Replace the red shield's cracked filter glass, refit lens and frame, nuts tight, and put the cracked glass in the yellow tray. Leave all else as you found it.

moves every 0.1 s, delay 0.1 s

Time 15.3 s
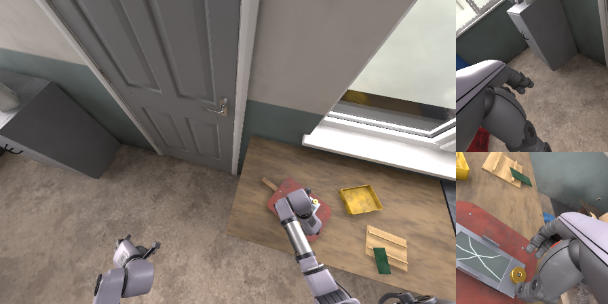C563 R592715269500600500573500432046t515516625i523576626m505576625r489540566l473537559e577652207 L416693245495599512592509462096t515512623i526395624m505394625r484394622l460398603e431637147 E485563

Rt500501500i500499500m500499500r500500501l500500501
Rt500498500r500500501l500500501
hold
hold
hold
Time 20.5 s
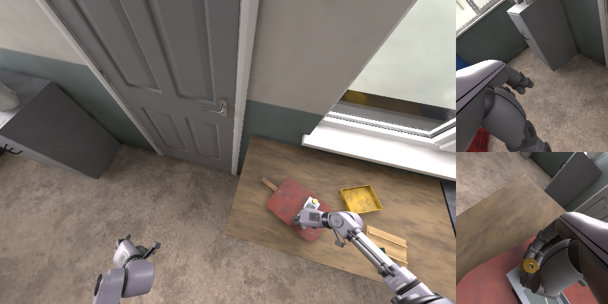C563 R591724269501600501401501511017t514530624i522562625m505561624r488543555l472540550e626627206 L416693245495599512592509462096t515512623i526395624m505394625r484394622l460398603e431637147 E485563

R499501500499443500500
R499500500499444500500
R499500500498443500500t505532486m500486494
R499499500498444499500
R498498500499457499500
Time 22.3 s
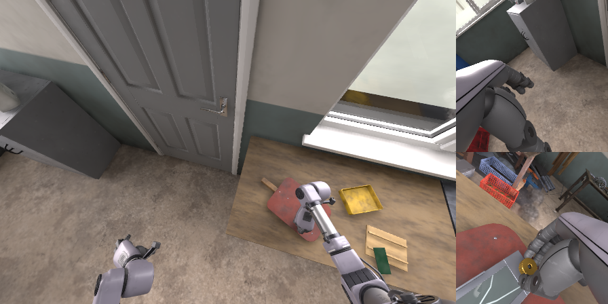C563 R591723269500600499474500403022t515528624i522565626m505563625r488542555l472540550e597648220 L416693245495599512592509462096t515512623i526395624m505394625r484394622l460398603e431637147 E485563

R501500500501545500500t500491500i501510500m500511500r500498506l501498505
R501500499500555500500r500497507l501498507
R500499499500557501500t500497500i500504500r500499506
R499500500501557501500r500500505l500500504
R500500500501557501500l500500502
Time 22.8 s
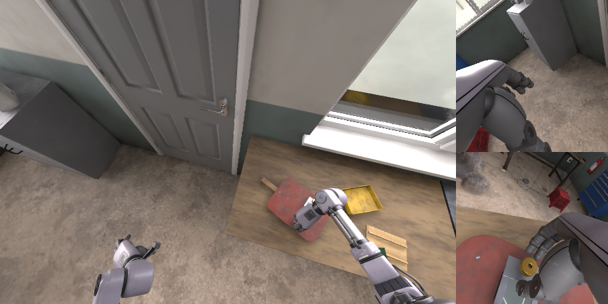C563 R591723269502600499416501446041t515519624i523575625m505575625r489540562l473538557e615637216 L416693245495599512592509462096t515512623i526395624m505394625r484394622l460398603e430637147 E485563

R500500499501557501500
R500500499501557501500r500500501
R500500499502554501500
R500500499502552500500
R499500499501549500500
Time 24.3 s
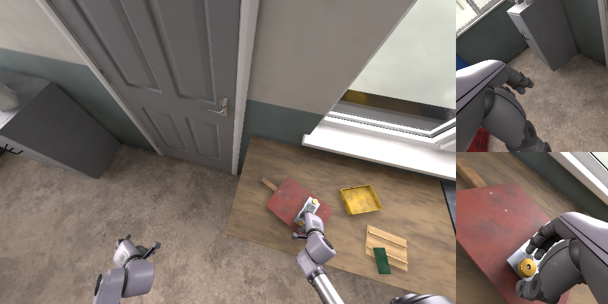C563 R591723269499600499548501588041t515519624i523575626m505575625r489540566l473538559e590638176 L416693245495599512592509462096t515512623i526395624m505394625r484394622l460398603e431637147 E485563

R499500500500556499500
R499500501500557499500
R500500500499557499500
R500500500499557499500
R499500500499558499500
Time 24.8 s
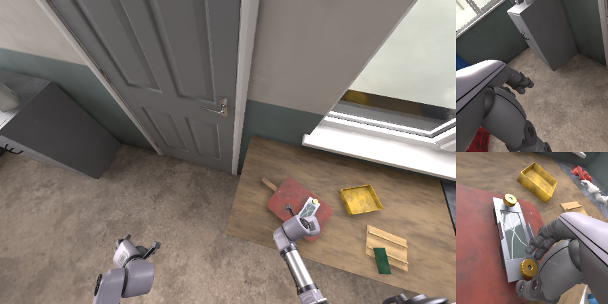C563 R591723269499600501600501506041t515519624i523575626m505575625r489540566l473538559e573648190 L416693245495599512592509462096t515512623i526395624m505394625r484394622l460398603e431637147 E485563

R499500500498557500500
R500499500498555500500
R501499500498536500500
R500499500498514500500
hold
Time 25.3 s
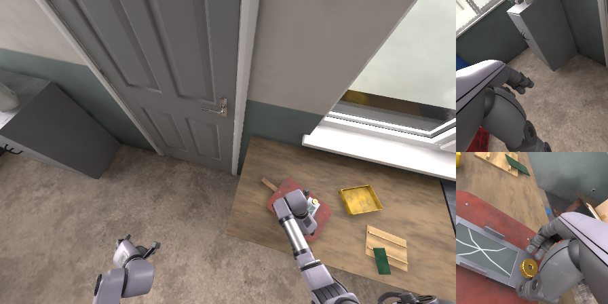C563 R591723269500600501565500424041t515519624i523575626m505575625r489540566l473538559e576653211 L416693245495599512592509462096t515512623i526395624m505394625r484394622l460398603e430637147 E485563

hold
R500501500500500500500t500501500i500498499m500499500
R500501499501501500500t500504500i499494499m500496500
R499501499501502501500t500508500i499491500m500492500
Rt500510500i499490500m500490500
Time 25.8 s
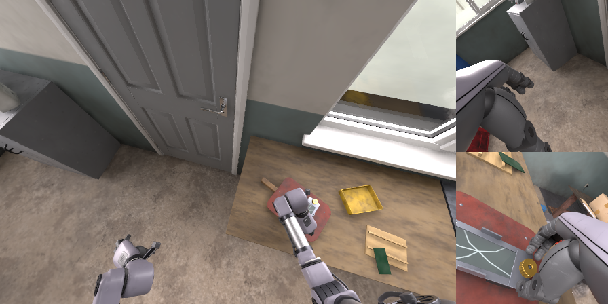C563 R591723269500600500562500422039t515520624i523573625m505574625r489540566l473538559e576653212 L416693245495599512592509462096t515512623i526395624m505394625r484394622l460398603e431637147 E485563

R500500500500501500500t500510500i499490500m500489500
R500500500500501500500t500510500i500495500m500490500
R500500500500502500500t500497500i500501500m500496500
R500500500500498500500t501503499i500497499m500499499
R500502500500478500500t502511496i499493498m500496497r500500498l500500498
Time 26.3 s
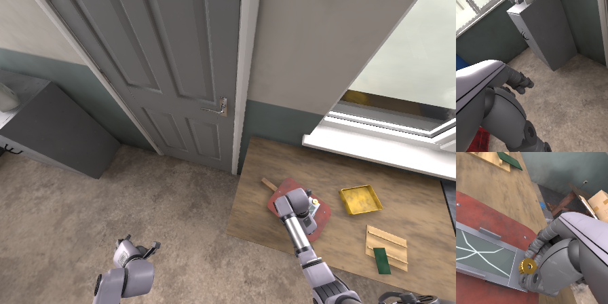C563 R591723269500600500560500420020t515528625i522565626m505562626r489540566l473538559e577653212 L416693245495599512592509462096t515512623i526395624m505394625r484394622l460398603e431637147 E485563

R500502501500456500500t501513496r500500497
R499502500500446499500t501514496i499493498m500495498l500500497
R499502500501443499500t500515496i499491498m500494498r500500497
R500502499501442500500t501516495i499490497m500493497r500500497l500500498
R500502499501442500500t501518495i499489497m500492497l500500498
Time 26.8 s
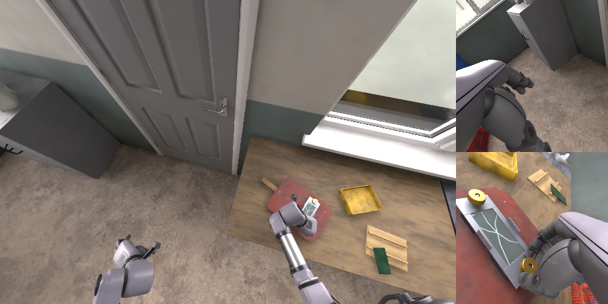C563 R591724269500600500598500479018t515530624i522564625m505562625r489540563l473538556e572651197 L416693245495599512592509462096t515512623i526395624m505394625r484394622l460398603e431637147 E485563

R500502499501443500500t501520494m500492497r500500497l500500498
R499502499501444500500l500501498
R499502499501442500500r500501497l500501498
R500502499501444500500
R500502499500448501500
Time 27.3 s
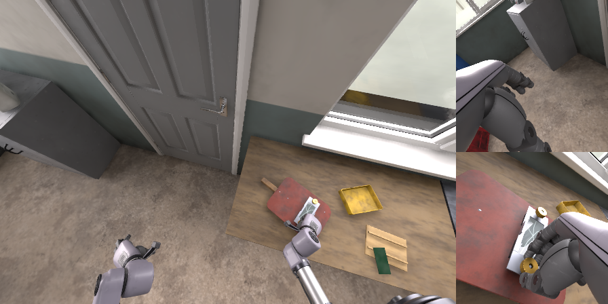C563 R591724269500600500567500574017t514530624i522563625m505562624r489540559l473538553e584641178 L416693245495599512592509462096t515512623i526395624m505394625r484394622l460398603e430637147 E485563

R500502499500451501500t502519494r500501498l500501498
R500502500501454501500
R500502500500458501500
R501502500500462500500
R501502500500461500500
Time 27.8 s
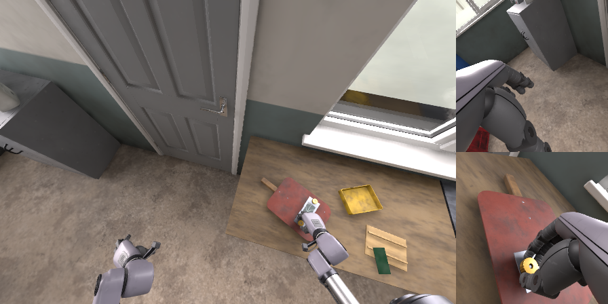C563 R591724269500600500487500599017t514530624i522563625m505562624r488542556l472540551e604632178 L416693245495599512592509462096t515512623i526395624m505394625r484394622l460398603e430637147 E485563

R500502500500460500500
R500502500499459500500
R500502500499455500500
R500502500499451501500
R500502500499447501500
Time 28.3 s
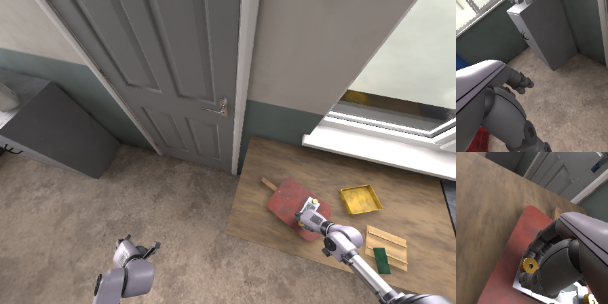C563 R591724269501600501424501565017t515530624i522563625m505562624r488542556l472540551e623625192 L416693245495599512592509462096t515512623i526395624m505394625r484394622l460398603e431637147 E485563

R500502500499445501500
R499502500499443501500
R499502500499444500500
R499501500499442500500
R499501500498443499500
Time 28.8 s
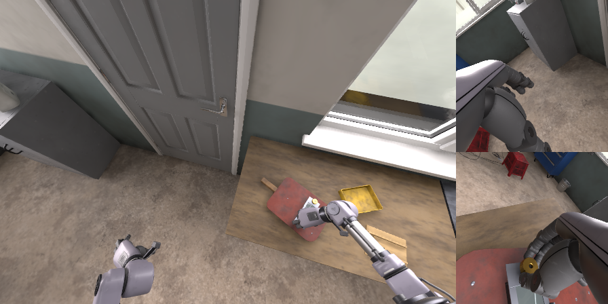C563 R591724269500600502404501471017t515530624i522563625m505562624r488542556l472540551e621632212 L416693245495599512592509462096t515512623i526395624m505394625r484394622l460398603e431637147 E485563

R499500500498442499500
R499499500499442499500
R499499500499458499500
R499499500499480499500
hold
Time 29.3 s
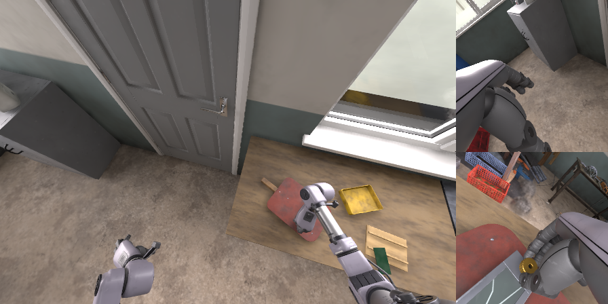C563 R591724269499600501469501405018t515530624i522563625m505562625r488542556l472540551e599647220 L416693245495599512592509462096t515512623i526395624m505394625r484394622l460398603e431637147 E485563

hold
Rr500501500l500501500
R500500500500499500500t501509498i500495499m500496499
Rt500499500i500501500m500500501r500499500l500499500
R500499500m500501500r500499500l500499500
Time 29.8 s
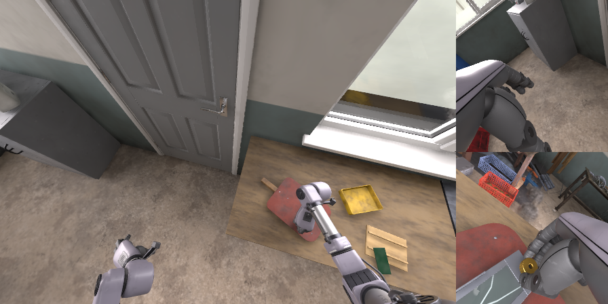C563 R591724269499600500474500403019t515529624i522564626m505562625r488543556l472540551e597648220 L416693245495599512592509462096t515512623i526395624m505394625r484394622l460398603e431637147 E485563

hold
Rt500500499i500501500m500501499
R500500500500503500500t500499500i500501500m500502500
R500500500500522500500t500495500i501506500m500506500r500500501l500500501
R501500500500543500500t500491500i501509499m500509500r500499505l500499504
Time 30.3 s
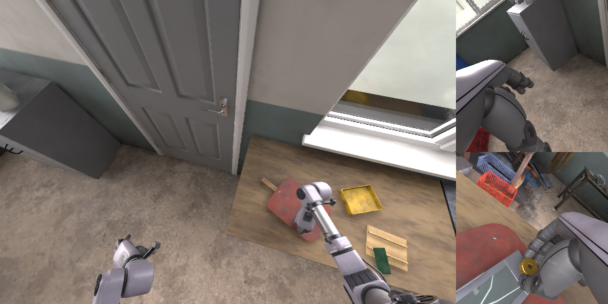C563 R591723269499600501469500405023t515527624i522566626m505565625r488542556l472539551e598647220 L416693245495599512592509462096t515512623i526395624m505394625r484394622l460398603e431637147 E485563

R502499499500555500500i501509499m500509500r500500507l500499506
R500499499500557501500t500495500i500505500r500500507l500499506
R499500499500557502500r500499505l500499505
R500499500500556502500r500499503
R501499500501557501500r500499502
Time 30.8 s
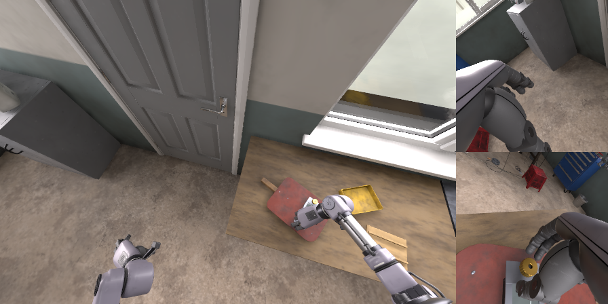C563 R591724269501600500404501471041t515519624i523575626m505575625r489540564l473538558e620634213 L416693245495599512592509462096t515512623i526395624m505394625r484394622l460398603e430637147 E485563

R500500500501558501500
R500500499501555501500
R499500499501553501500
R499500499501549501500
R498499500502545500500
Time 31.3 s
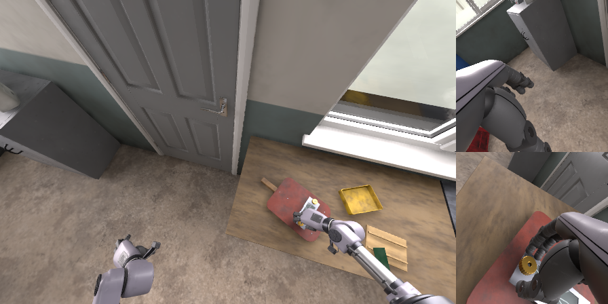C563 R591723269500600498424501564041t515519624i523575626m505575625r489540566l473537559e625624196 L416693245495599512592509462096t515512623i526395624m505394625r484394622l460398603e430637147 E485563

R499499500502543500500
R499500500501540500500
R499500500501540500500
R498500500501539499500
R498501500501543499500
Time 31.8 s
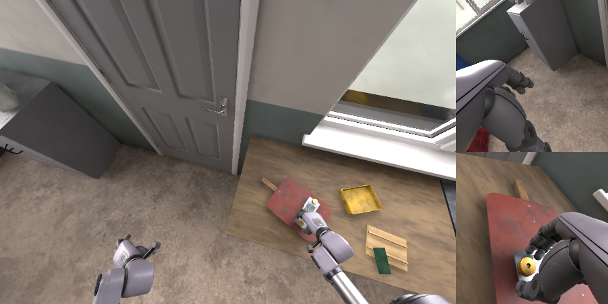C563 R591723269499600499489501599041t515519624i523575626m505575625r489540566l473537559e607631179 L416693245495599512592509462096t515512623i526395624m505394625r484394622l460398603e431637147 E485563

R498501501501546499500
R499500501501550499500
R500500501500554499500
R500500500500555499500
R500499501500556499500
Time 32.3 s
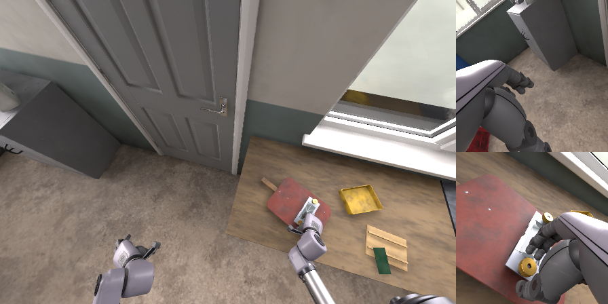C563 R591723269499600500570501572041t515519624i523575626m505575625r489540566l473537559e586639177 L416693245495599512592509462096t515512623i526395624m505394625r484394622l460398603e431637147 E485563

R500499500500558499500
R499500501499557500500
R499500500499556500500
R500500500499556500500
R500500500498556500500
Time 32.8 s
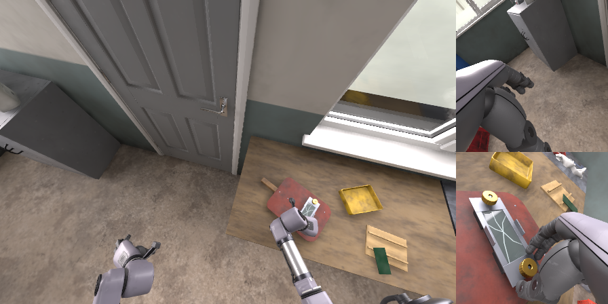C563 R591723269499600502597501476041t515519624i523575626m505575625r489540566l473537559e572650194 L416693245495599512592509462096t515512623i526395624m505394625r484394622l460398603e431637147 E485563

R500499501498555500500
R500498501498539500500
hold
hold
R499501500499500500500
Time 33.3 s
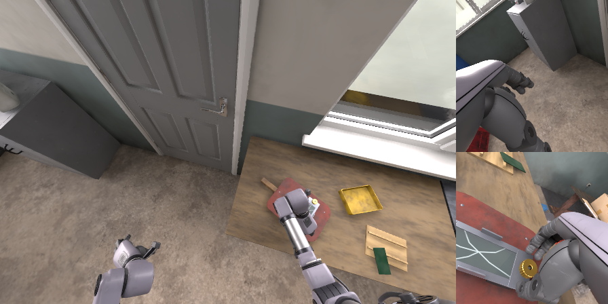C563 R591723269500600500563501423041t515519624i523575626m505575625r489540566l473537559e576653211 L416693245495599512592509462096t515512623i526395624m505394625r484394622l460398603e430637147 E485563

hold
R500500500
Ri500498500m500499500
R500500500500501500500t500504500i500495500m500496500
R500500500t500508500i499492500m500492500
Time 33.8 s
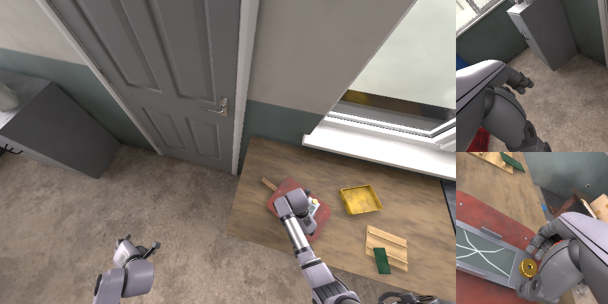C563 R591723269500600500563500423041t515519624i523574626m505574625r489540566l473537559e576653211 L416693245495599512592509462096t515512623i526395624m505394625r484394622l460398603e431637147 E485563

R500500500500502500500t500511500i499490500m500490500
Rt500511500i499489500m500489500
R500499500500501500500t500510500i499494500m500495500
R500499500500501500500t500497500i500499499m500495500
R500500500500502500500t501505498i500494498m500497498
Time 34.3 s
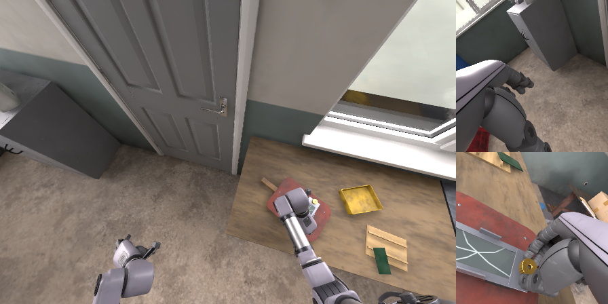C563 R591723269500600500561500421020t515529625i522564626m505563626r489540566l473537559e576653212 L416693245495599512592509462096t515512623i526395624m505394625r484394622l460398603e431637147 E485563

R500500500500500500500t502513496i499490497m500493497r500501498l500500498
R499501500500482500500t502522493i499487497m500491496r500500497
R499502500501460500500t502522493i499488496m500491496l500500497
R499502499500447500500i499487496m500491496r500500497
R499502499500443499500r500500497l500500498
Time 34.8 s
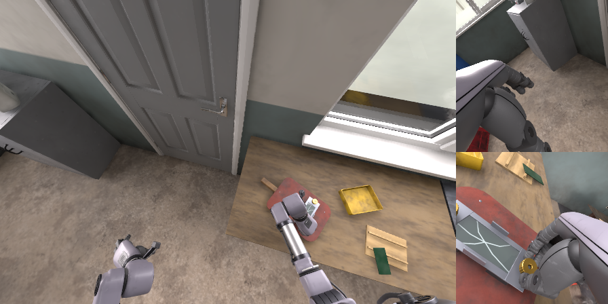C563 R591723269499600500585501447018t515529624i522563626m505561625r489540563l473537557e574652207 L416693245495599512592509462096t515512623i526395624m505394625r484394622l460398603e431637147 E485563

R499503499501442499500l500500498
R499503499501443500500r500500497l500500498
R499502499500443500500
R499502499500442500500r500501497l500501498
R499502498501442500500
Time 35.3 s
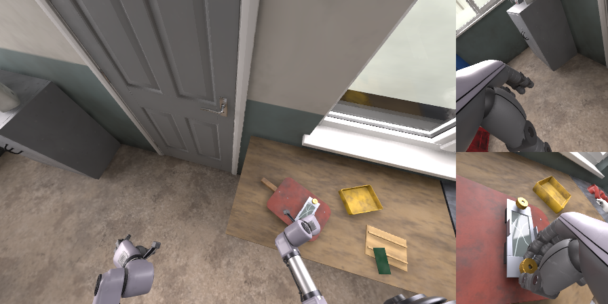C563 R591724269501600499589500546017t515530624i522562626m505561625r489540559l473537554e575646185 L416693245495599512592509462096t515512623i526395624m505394625r484394622l460398603e431637147 E485563

R499502498501443501500
R500502498500446501500r500501499l500501498
R500502498500450501500
R500502499500454501500
R500502499500457501500
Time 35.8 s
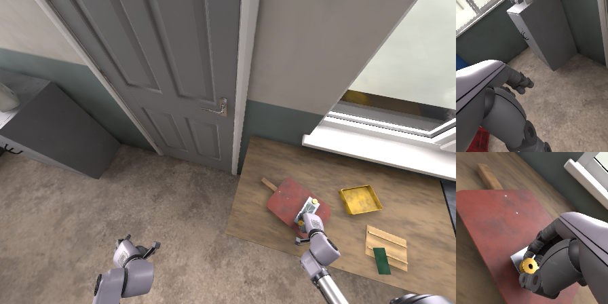C563 R591724269501600500513500599017t515530624i522562626m505561625r488542557l472539551e596635176 L416693245495599512592509462096t515512623i526395624m505394625r484394622l460398603e430637147 E485563

R501502499500461500500
R501502499500462500500
R501502499500460500500
R501502499499460500500
R501503499499457500500
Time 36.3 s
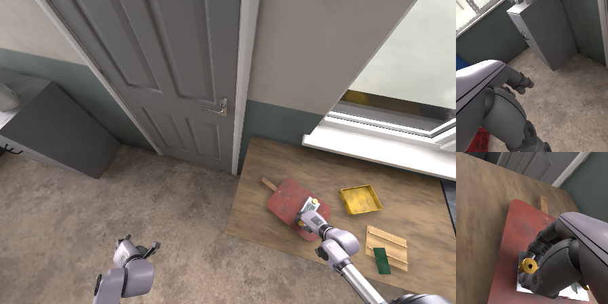C563 R591724269501600501443500582017t515530624i522562626m505561625r488542556l472539551e615628184 L416693245495599512592509462096t515512623i526395624m505394625r484394622l460398603e431637147 E485563

R500502499499452501500
R500502499499448501500
R500501500499445501500
R500501500499444500500
R500502500498443500500
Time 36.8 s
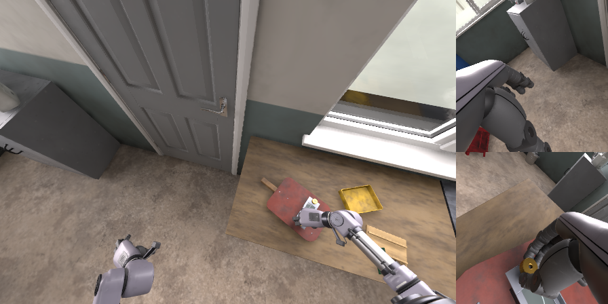C563 R591724269501600501400500506017t515530624i522562626m505561624r488542556l472539551e626626205 L416693245495599512592509462096t515512623i526395624m505394625r484394622l460398603e431637147 E485563

R500501500498442500500
R500501500499444500500
R500500500499443499500
R499499500499442499500
R499499500499453499500
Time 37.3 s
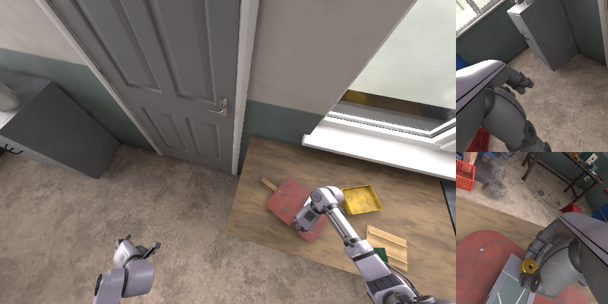C563 R591723269499600501445501417017t515530624i522562626m505561625r488542556l472539551e610641218 L416693245495599512592509462096t515512623i526395624m505394625r484394622l460398603e431637147 E485563

R499499500499476499500
hold
hold
hold
Rt500520494m500492497r500501499l500501500
R500499500500499500500t500510498i500494499m500496499
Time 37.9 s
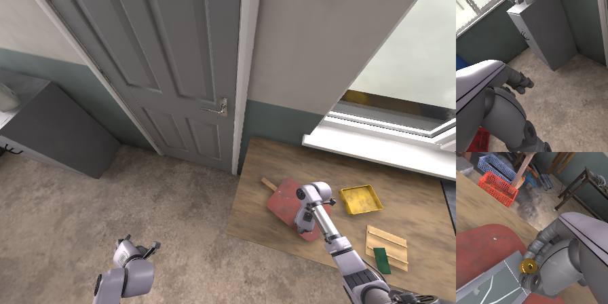C563 R591723269500600500473500404017t515529624i522562626m505561625r488542556l472539551e598648220 L416693245495599512592509462096t515512623i526395624m505394625r484394622l460398603e431637147 E485563

Rt501500500i500501500m500499500r500499500l500499500
Rt501500500m500501500r500499501l500499500
Rt500500499
Rt500500499i500501499m500501499
R500499500500503500500t500499500i500501500m500501500
R501500500500522500500t500495500i501506500m500506500r500500501l500500501
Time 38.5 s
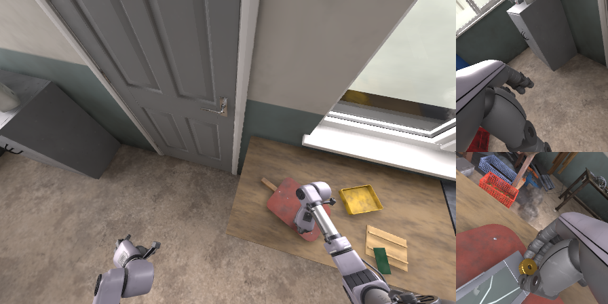C563 R591723269500600500474500403022t515527624i522564626m505563625r488542557l473539551e597648220 L416693245495599512592509462096t515512623i526395624m505394625r484394622l460398603e431637147 E485563

R501500500500543500500t500491500i501510500m500509500r500499505l500499504
R502499500500555500500t500491500i501510499m500510500r500498506l500499506
R500499499500557501500t500495500i501506499r500498506l500500506
R499500499500557502500t500499500i500502500r500499505l500500504
R500500500501557502500r500500503l500500503
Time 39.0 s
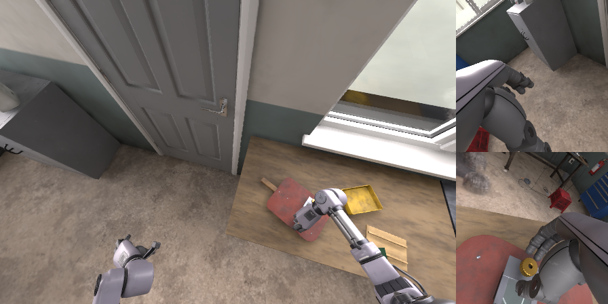C563 R591723269501600500417501444041t515518624i523575625m505574625r489540562l473538557e616637215 L416693245495599512592509462096t515512623i526395624m505394625r484394622l460398603e430637147 E485563

R500499500501558501500
R500499499501557501500
R500500499501554501500r500500501
R500500500501553501500
R499500500502548501500
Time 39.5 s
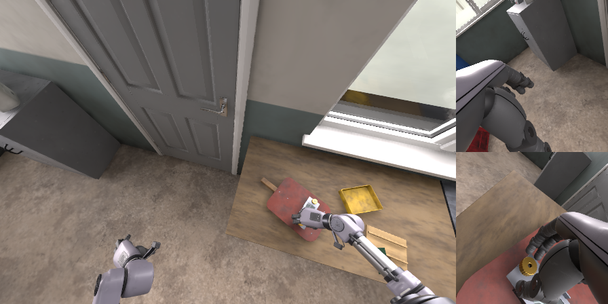C563 R591723269501600499409501542041t515519624i523575626m505575625r489540566l473538559e627624200 L416693245495599512592509462096t515512623i526395624m505394625r484394622l460398603e430637147 E485563

R498499500502545500500
R499499500501542500500
R499500500501541500500
R499500500501540499500
R498500499501540499500
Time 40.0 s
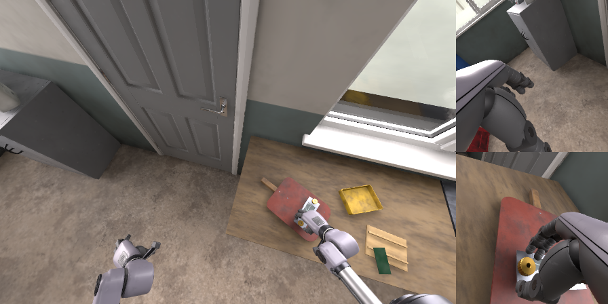C563 R591723269499600499468501595041t515519624i523575626m505575625r489540566l473538559e611629181 L416693245495599512592509462096t515512623i526395624m505394625r484394622l460398603e431637147 E485563

R498500500501543499500
R499501501501546499500
R499501501501550499500
R499500501501555499500
R499500501501557499500
